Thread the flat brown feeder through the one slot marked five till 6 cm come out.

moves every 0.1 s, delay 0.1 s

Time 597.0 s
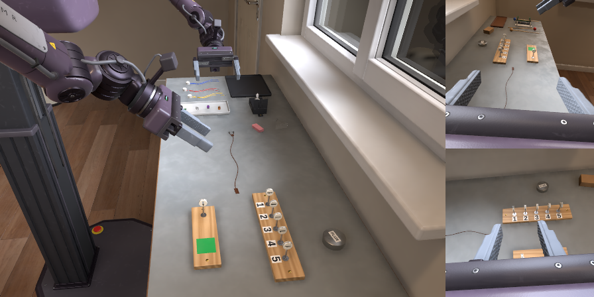C534 R496595393574567504505500400050e422506327 L498596484511527404401499488110e430529578

R512529524502516509500
R511527523502516508500
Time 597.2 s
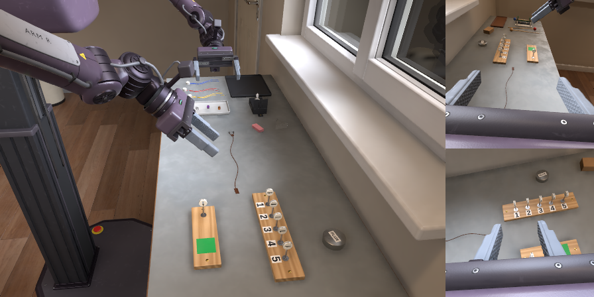C534 R499602398569572496493501400050e427520329 L498596484511527404401499488110e430529578

R510526521502516507500
R509525519502517505500
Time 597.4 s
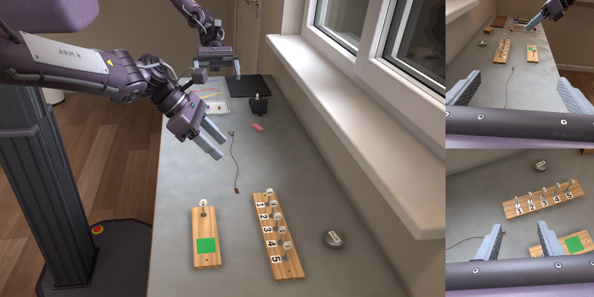C534 R502607403565575489481502402050e431532333 L498596484511527404401499488110e430529578

R507525517502517504500
R506524516502517504500
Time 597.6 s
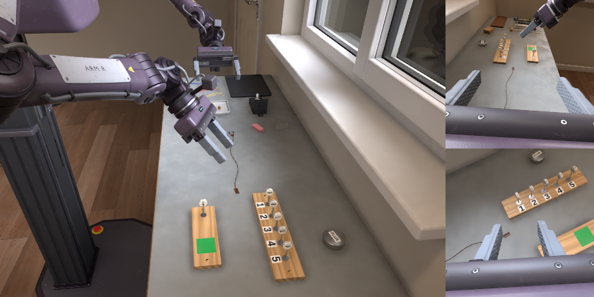C534 R504613407560578482468503405050e433543339 L498596484511527404401499488110e430529578

R505522514502517503500
R505521513502517502500
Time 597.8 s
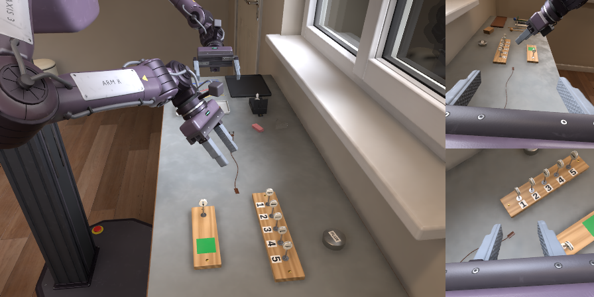C534 R506618410556579475455503411050e434552346 L498596484511527404401499488110e430529578

R506519512501518501500
R505518511501518500500
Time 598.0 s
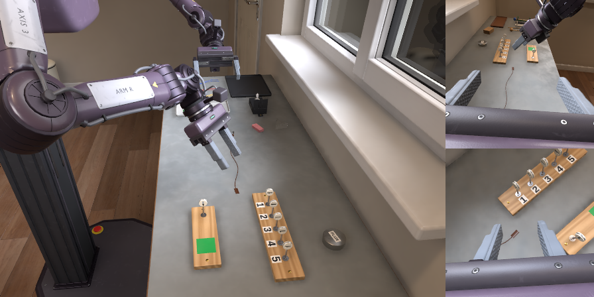C534 R507622413551580469443504418050e437558352 L498596484511527404401499488110e430529578

R504517509500517499500
R503515507499517498500
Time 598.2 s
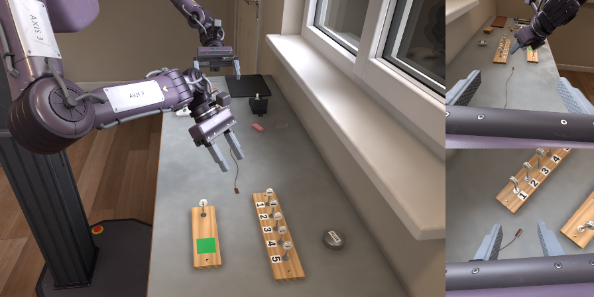C534 R508626415546580462433504426050e440561358 L498596484511527404401499488110e430529578

R502514506498518498500
R501513505498518498500
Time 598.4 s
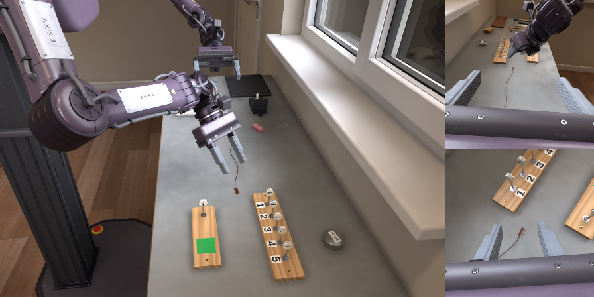C534 R509630416542579455423504436050e443564364 L498596484511527404401499488110e430529578

R501512504497517498500
R501511502496517498500
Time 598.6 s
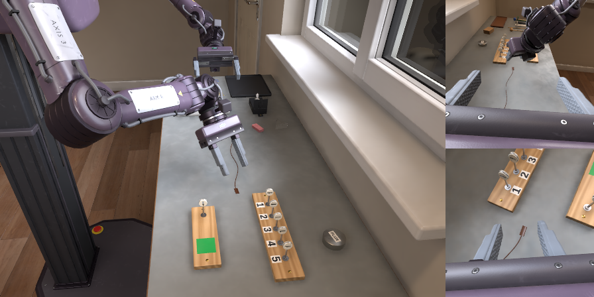C534 R510633417536577448415504447050e446566370 L498596484511527404401499488110e430529578

R499510501495516499500
R498509501494516499500
